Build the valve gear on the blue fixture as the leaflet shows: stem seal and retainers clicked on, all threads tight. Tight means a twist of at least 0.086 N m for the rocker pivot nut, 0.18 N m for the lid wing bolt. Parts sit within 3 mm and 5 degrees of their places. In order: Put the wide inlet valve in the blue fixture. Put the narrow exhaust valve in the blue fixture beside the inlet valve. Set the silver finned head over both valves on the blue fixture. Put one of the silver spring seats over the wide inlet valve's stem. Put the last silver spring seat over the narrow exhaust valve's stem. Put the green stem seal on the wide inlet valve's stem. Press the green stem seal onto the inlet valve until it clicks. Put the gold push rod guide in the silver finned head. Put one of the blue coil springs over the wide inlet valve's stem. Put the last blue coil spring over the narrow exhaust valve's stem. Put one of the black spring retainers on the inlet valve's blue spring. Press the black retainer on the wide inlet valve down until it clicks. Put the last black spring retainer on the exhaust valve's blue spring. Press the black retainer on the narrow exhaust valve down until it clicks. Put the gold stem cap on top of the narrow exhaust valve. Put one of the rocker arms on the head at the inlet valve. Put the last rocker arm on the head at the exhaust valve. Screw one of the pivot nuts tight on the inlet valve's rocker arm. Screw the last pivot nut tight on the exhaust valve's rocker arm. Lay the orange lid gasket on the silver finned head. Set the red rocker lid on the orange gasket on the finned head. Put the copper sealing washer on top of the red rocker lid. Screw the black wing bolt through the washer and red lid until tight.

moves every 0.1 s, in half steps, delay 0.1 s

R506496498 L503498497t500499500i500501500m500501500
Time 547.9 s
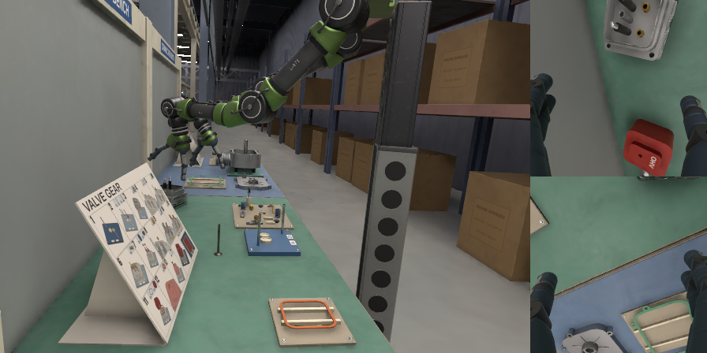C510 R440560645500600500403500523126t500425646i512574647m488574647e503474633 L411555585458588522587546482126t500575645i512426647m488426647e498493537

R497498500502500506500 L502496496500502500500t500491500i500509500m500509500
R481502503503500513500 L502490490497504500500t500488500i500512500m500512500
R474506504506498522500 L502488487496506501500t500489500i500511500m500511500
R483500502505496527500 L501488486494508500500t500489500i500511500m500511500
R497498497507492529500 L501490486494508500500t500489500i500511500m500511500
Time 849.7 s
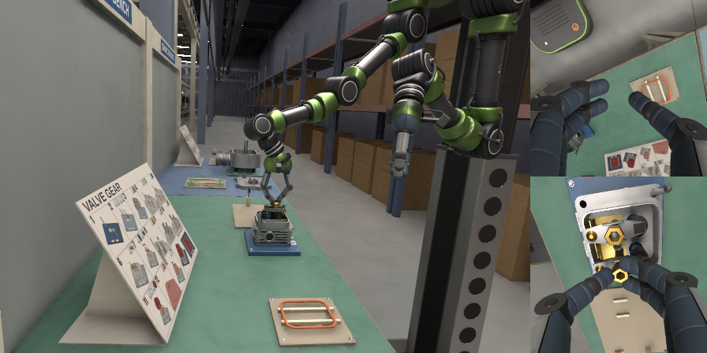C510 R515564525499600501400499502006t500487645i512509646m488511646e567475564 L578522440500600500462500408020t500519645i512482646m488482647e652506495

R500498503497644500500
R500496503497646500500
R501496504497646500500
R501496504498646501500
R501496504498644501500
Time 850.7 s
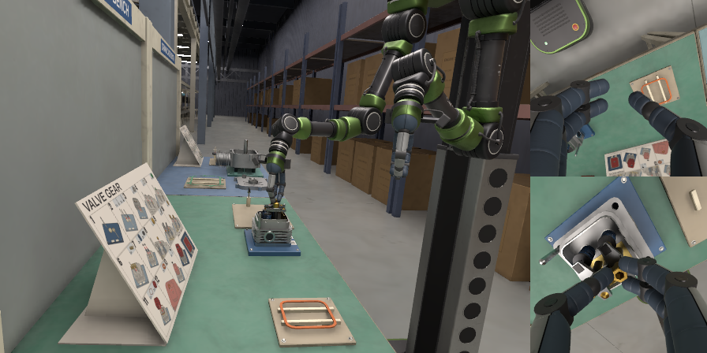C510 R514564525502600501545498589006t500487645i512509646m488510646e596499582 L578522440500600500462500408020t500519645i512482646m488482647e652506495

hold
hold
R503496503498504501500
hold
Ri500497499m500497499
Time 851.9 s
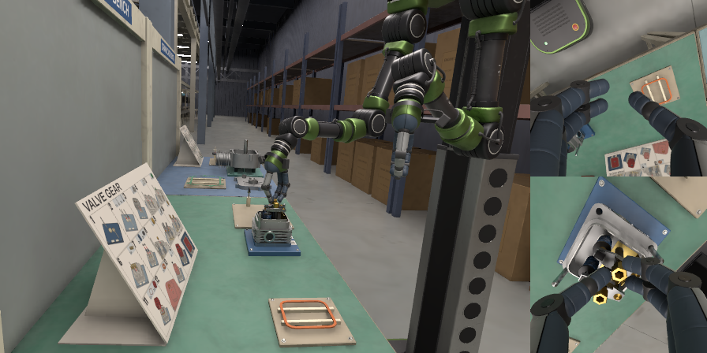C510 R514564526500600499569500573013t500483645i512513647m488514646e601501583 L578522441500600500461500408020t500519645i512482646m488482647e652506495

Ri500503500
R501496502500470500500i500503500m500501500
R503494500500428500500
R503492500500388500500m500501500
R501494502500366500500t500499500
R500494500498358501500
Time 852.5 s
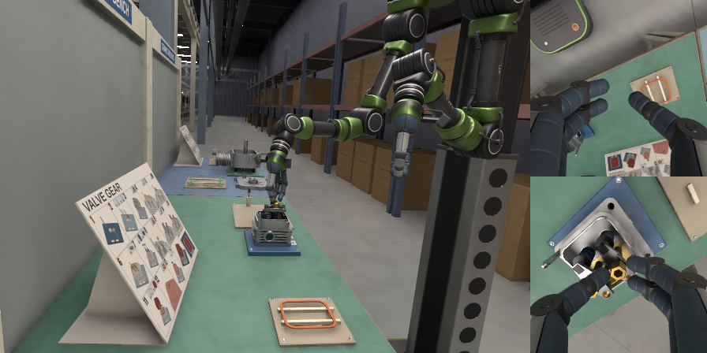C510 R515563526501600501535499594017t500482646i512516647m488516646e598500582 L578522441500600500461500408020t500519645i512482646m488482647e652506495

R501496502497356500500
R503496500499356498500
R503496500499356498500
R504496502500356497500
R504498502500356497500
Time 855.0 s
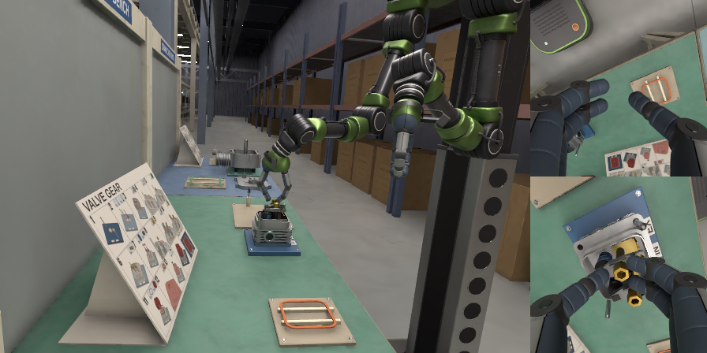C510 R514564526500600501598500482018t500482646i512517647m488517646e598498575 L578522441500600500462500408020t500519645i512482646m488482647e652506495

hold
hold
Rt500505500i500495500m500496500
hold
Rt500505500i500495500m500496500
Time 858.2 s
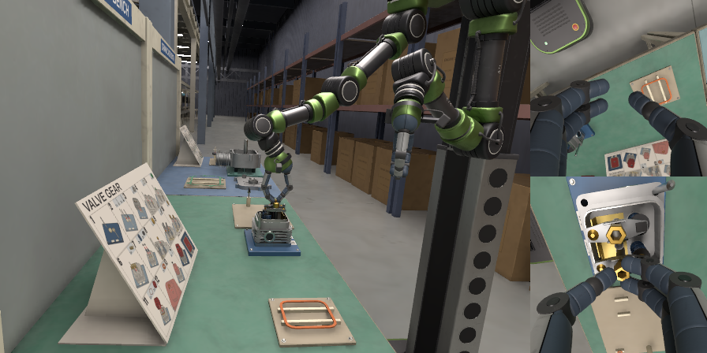C510 R515564526500600501400500502003t500490645i512511646m488509646e567475564 L578522440500600500462500408020t500519645i512482646m488482647e652506495

R499498498497648500500
R499498498497648503500
R499498498497638503500
R500498500496598501500
Rt500517492i500491496m500483493
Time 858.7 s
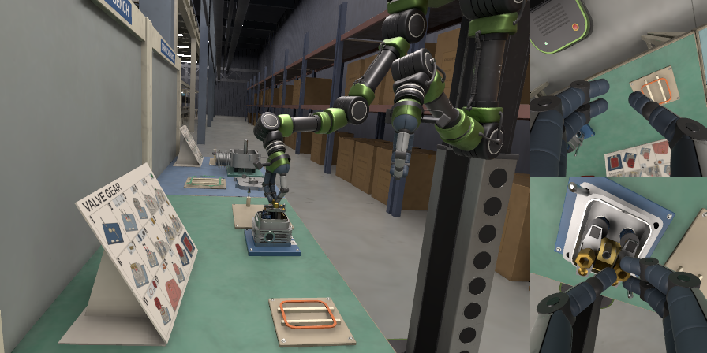C510 R515564525500600502448499585004t500490645i512510645m488511647e581490576 L578522440500600500462500408020t500519645i512482646m488482647e652506495

hold
R501498504498508501500
hold
hold
Rt500516492i500493497
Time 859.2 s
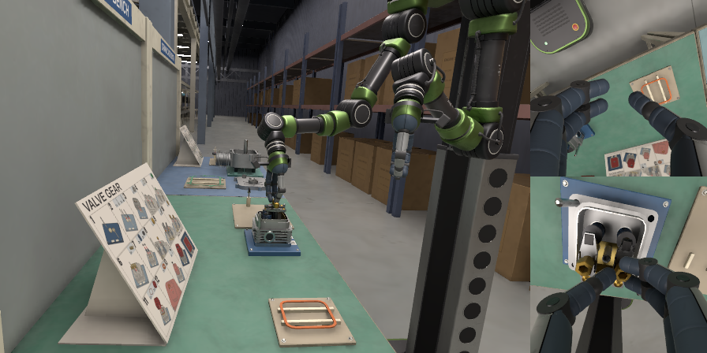C510 R515564525501600501461500592005t500489645i512509645m488512647e585493578 L578522440500600500462500408020t500519645i512482646m488482647e652506495

Rt500508497i500497499m500491497
Rt500499500i500501500m500500501
Rt500499500i500502500m500502500
Rt500498500i500504500m500503500
Rt500497499i500505500m500504499
Ri500504500
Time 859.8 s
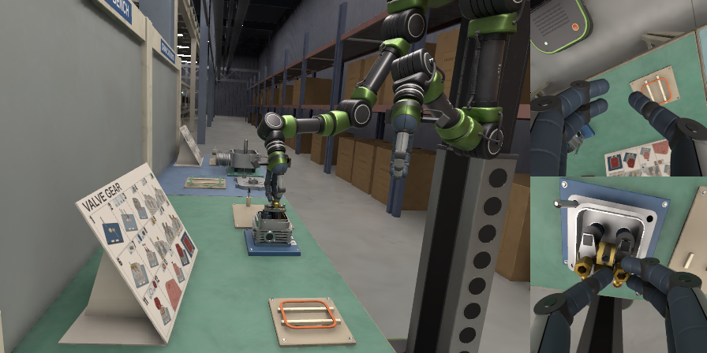C510 R515564525501600500462500592011t500485646i512512646m488515648e585493578 L578522440500600500461500408020t500519645i512482646m488482647e652506495

Ri500502500
Rt500499500
R500492500
R500484500t500499501i500501501
R501474502
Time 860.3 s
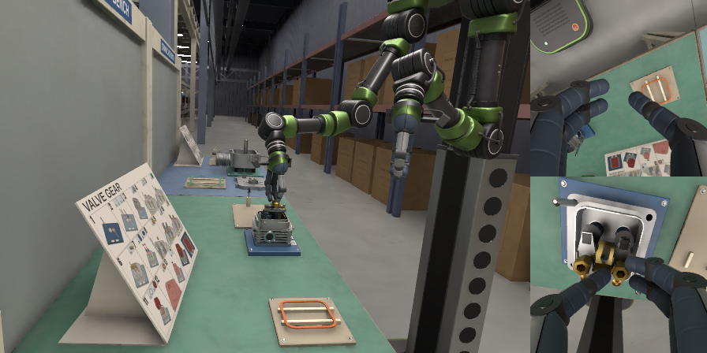C510 R515564525500600500462500592016t500483645i512515646m488518647e585493578 L578522441500600500461500408020t500519645i512482646m488482647e652506495

R501464502i500501501m500499500
R501466502t500499500i500501500
R501476502m500499499
hold
hold
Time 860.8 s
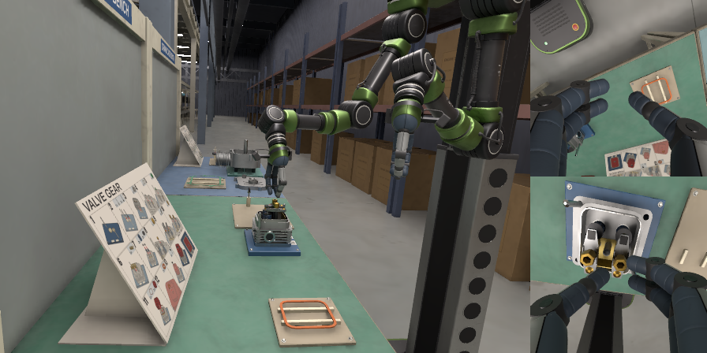C510 R515558525500600500462500592018t500482645i512517646m488517647e586494579 L578522441500600500462500408020t500519645i512482646m488482647e652506495

hold
R499492530 L496502498500498500500t500505500i500495500m500495500
R497486561500502500500 L488506495500494500500t500514500i500486500m500487500
R494488606 L479516489500492500500t500521500i500479500m500479500
R492494637500504500500 L473524487500490500500t500525500i500474500m500474500
R491502657500504500500 L467534484500488500500t500527500i500473500m500472500
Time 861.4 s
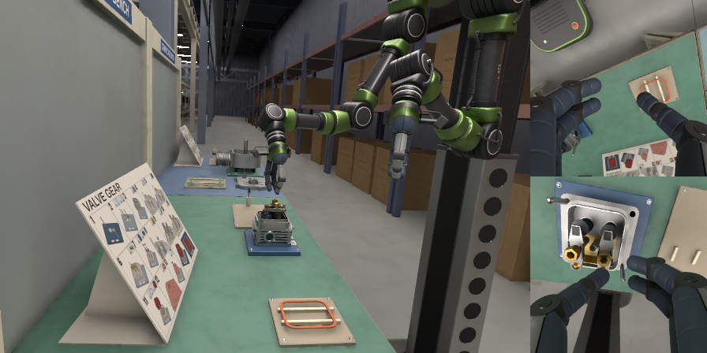C510 R514557532500600500463500593018t500482645i512517646m488517646e587495582 L576523439500600500464500407044t500531646i512470647m488471647e651506494

R489508664500506500500 L463542482498486501500t500526500i500473500m500473500
R489514667500506500500 L460550479498484501500m500482499
R489516667502506499500 L459554477498484501500
R490518665503506500500 L459556477500484500500
R491520662 L458556476500484500500
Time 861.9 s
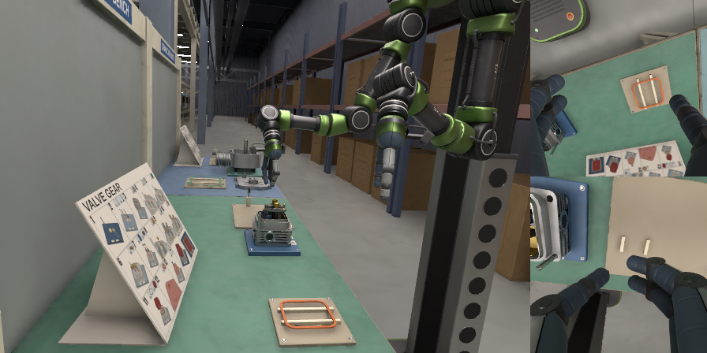C510 R511558565500600499466501594018t500482645i512517646m488517646e591498594 L568532435500600500473500404110t500564646i512437647m488437647e645506491

R491524660501506502500 L459558477500484500500
R490528652 L459558477498486501500
R491530627502504499500 L459558477498486501500
R495530595 L459558477498486501500
R498520555502502499500 L459558477500484500500
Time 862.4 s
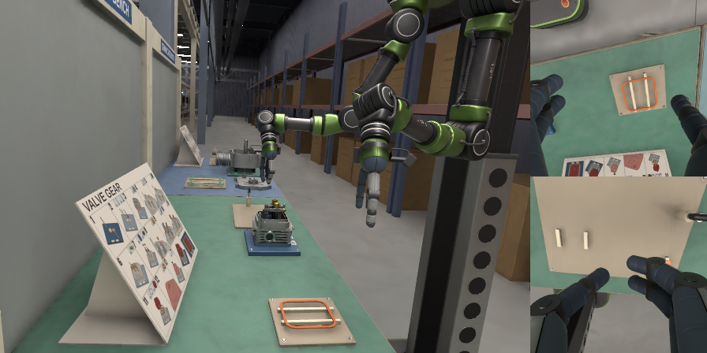C510 R508564597500600499469501595018t500482645i512517646m488517646e588497604 L560545430500600500484500401112t500565646i512436647m488436646e638506487

L459558477500484500500
R501502507 L461558476500484500500
L461558476498484501500
L462558478498486501500
L460558479498486501500
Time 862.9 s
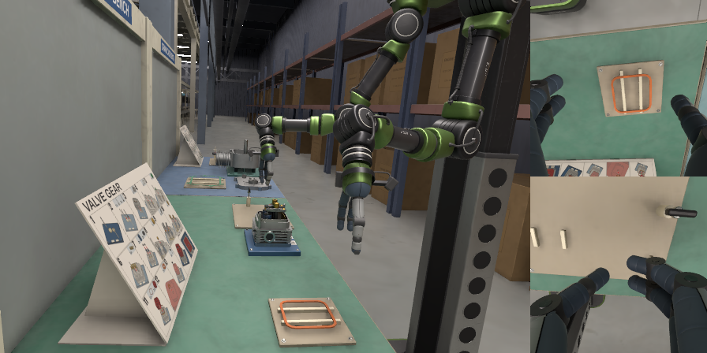C510 R508567604501600500470500595018t500482645i512517646m488517646e586496606 L551557426501600500495500400112t500565646i512436647m488436646e629505482

L460560479500486500500
L462560478501486502500
L463560479500486500500
L465558478498486501500
L466556482498486501500
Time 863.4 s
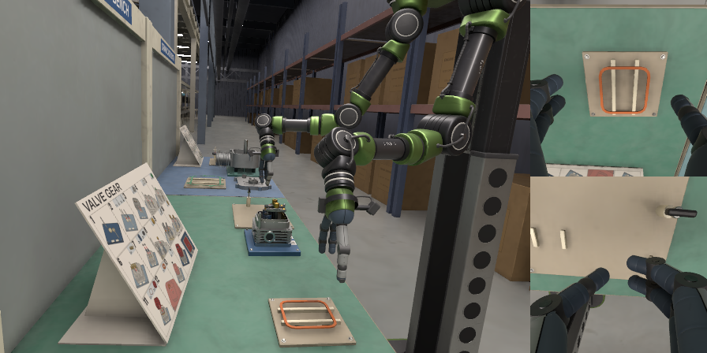C510 R508567604500600500470500595018t500482645i512517646m488517646e587496606 L542570421501600500505500400112t500565646i512436647m488436646e618502477

L469552482498488501500
L474546486500490503500
L479540489500492500500
L486532491500494500500
L490524495500496500500
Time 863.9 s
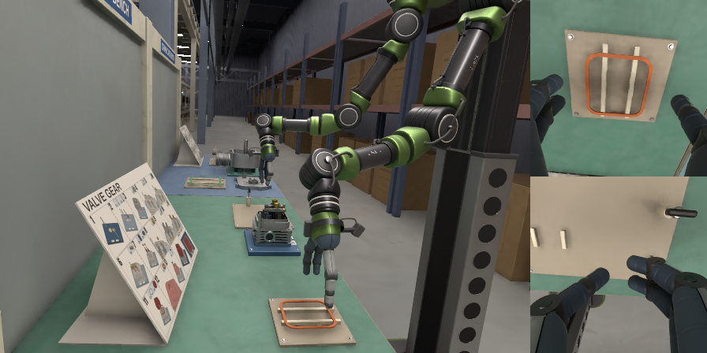C510 R508567604501600500470500595018t500482645i512517646m488517646e587496606 L536581417500600500513500401112t500565646i512436647m488436646e607498472

L496514498
hold
hold
hold
L490516501498502501500
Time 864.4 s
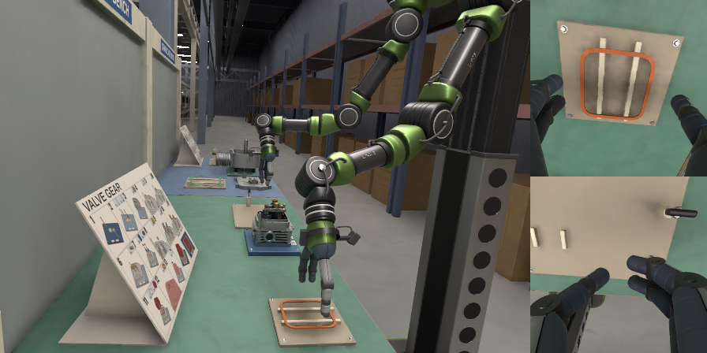C510 R508567604501600500470500595018t500482645i512517646m488517646e587496606 L534584417500600500515500401112t500565646i512436647m488436646e603496470

L480534501498504501500
L479550503
L487554503501504502500
L497546503
L501534502
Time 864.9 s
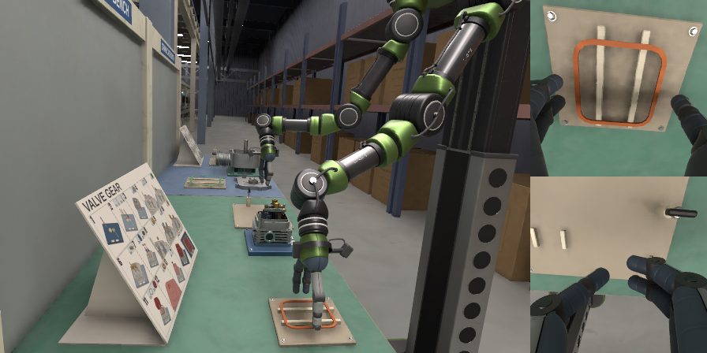C510 R508567604501600500470500595018t500482645i512517646m488517646e587496606 L531592417500600500513500401112t500565646i512436647m488436646e596491467

hold
L504506502
hold
hold
hold
hold
